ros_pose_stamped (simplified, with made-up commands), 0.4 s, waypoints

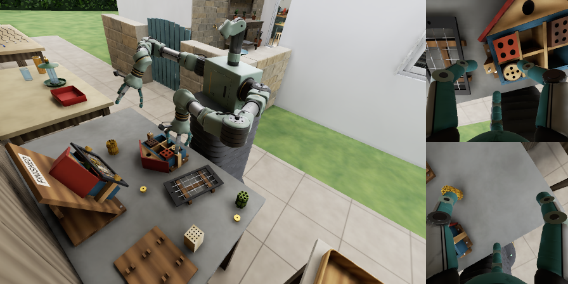R 492 -319 197, 46 -10 -88, -73 -60 -32, 142, tips 0 -82 147, 71 41 147, -71 41 147. L 421 89 127, 14 -2 -99, 39 -92 7, 80, tips 0 48 147, 41 -24 147, -41 -24 147. Base. Camera 797 693 738, -56 -54 -63, -76 64 11
right_pose: {position: {x: 0.4924, y: -0.3188, z: 0.1973}, orientation: {x: -0.865, y: 0.440, z: -0.233, w: 0.064}}
right_gripper: {position: 0.1421}
right_thumb: {thumb_x: 0.0000, thumb_y: -0.0819, thumb_z: 0.1467}
right_index: {index_x: 0.0707, index_y: 0.0408, index_z: 0.1467}
right_middle: {middle_x: -0.0707, middle_y: 0.0408, middle_z: 0.1467}
left_pose: {position: {x: 0.4215, y: 0.0890, z: 0.1274}, orientation: {x: 0.977, y: 0.202, z: 0.068, w: 0.022}}
left_gripper: {position: 0.0797}
left_thumb: {thumb_x: 0.0000, thumb_y: 0.0485, thumb_z: 0.1467}
left_index: {index_x: 0.0410, index_y: -0.0236, index_z: 0.1466}
left_middle: {middle_x: -0.0412, middle_y: -0.0241, middle_z: 0.1467}
base: {forward: 0.0000, left: 0.0000, turn_left: 0.000}

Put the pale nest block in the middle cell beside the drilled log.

right_pose: {position: {x: 0.4921, y: -0.3168, z: 0.1981}, orientation: {x: -0.865, y: 0.440, z: -0.234, w: 0.063}}
right_thumb: {thumb_x: 0.0000, thumb_y: -0.0818, thumb_z: 0.1467}
left_pose: {position: {x: 0.4836, y: 0.2589, z: 0.1364}, orientation: {x: 0.958, y: 0.155, z: 0.240, w: 0.020}}
left_gripper: {position: 0.0867}
left_thumb: {thumb_x: 0.0000, thumb_y: 0.0511, thumb_z: 0.1466}
left_index: {index_x: 0.0441, index_y: -0.0256, index_z: 0.1464}
left_middle: {middle_x: -0.0442, middle_y: -0.0260, middle_z: 0.1465}
base: {forward: 0.0001, left: -0.0001, turn_left: 0.000}
